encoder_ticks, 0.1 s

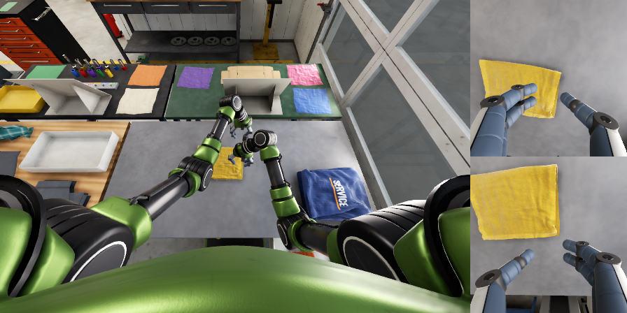R joints -15 3 106 43 -92 116, 464 -25 977, 0 10 -99, -4 -99 -10, 44, tips 0 -31 146, 12 30 147, -12 30 147. L joints -20 35 63 32 -86 109, 633 -27 978, 0 10 -99, -4 -99 -10, 36, tips 0 27 146, 12 -26 147, -12 -26 147. Torso joints 747. Base. Head 0 62. Camera 98 0 1734, 47 0 -88, 0 -100 0
1875,2081,3256,2542,1006,3363,44,0,-31,146,12,30,147,-12,30,147,1821,2441,2763,2416,1064,3284,36,0,27,146,12,-26,147,-12,-26,147,747,0,0,2048,2048,2754

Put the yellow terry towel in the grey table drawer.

1875,2080,3256,2542,1007,3362,43,0,-31,146,12,30,146,-12,30,147,1821,2441,2762,2416,1065,3284,36,0,28,146,12,-26,147,-12,-26,147,746,0,0,2048,2049,2754
